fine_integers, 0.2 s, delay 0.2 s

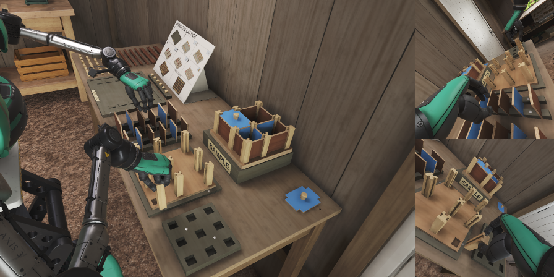R 363 -126 122, 7 -8 -99, 100 1 7, 4, tips 15 34 123, 16 62 124, 7 45 63, -10 42 56, -22 42 51. L 447 244 139, 16 -31 -94, -46 82 -35, 18, tips 15 -30 124, 24 -63 125, 6 -64 125, -10 -40 66, -21 -39 60. Base. Camera 190 -638 703, 42 67 -61, 87 -48 6
36265,-12585,12158,21420,21478,-146,387,1512,3436,12303,1618,6195,12433,666,4451,6288,-1028,4206,5615,-2196,4175,5107,44664,24411,13872,-7585,29181,-5266,1818,1529,-3022,12439,2380,-6326,12525,582,-6354,12547,-1022,-3992,6597,-2126,-3898,5974,0,0,0

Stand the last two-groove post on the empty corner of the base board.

35593,-8615,11753,21052,21013,-184,0,2013,7076,10366,2257,2630,10456,667,4475,6278,-1065,4238,5592,-2134,4104,5145,44660,24417,13880,-7584,29180,-5271,1863,1524,-3041,12437,2381,-6407,12551,581,-6357,12551,-1032,-3997,6581,-2177,-3864,6046,-5,0,-1
